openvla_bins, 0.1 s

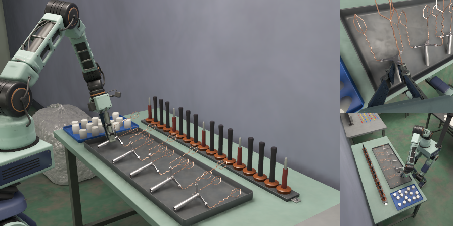R -250 104 1727, 27 96 8, 46 -6 -89, 13. Base. Camera 696, -2 -95 -32

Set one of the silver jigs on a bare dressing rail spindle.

130 112 125 130 127 126 0 128 128 128
